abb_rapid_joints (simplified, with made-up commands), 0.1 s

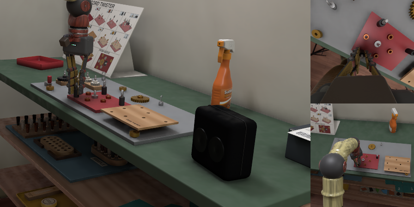R joints -13 5 32 98 0 45 -30, 531 115 56, 0 0 -100, 68 -74 0, 16. Torso joints 294. Base. Camera 68 -1362 435, 44 86 -26, 89 -44 7
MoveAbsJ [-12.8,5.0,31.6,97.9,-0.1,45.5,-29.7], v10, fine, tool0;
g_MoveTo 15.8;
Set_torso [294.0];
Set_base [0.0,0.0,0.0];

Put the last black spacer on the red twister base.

MoveAbsJ [-12.9,5.1,31.6,97.8,-0.1,45.6,-29.7], v10, fine, tool0;
g_MoveTo 26.9;
Set_base [-0.2,0.2,0.0];
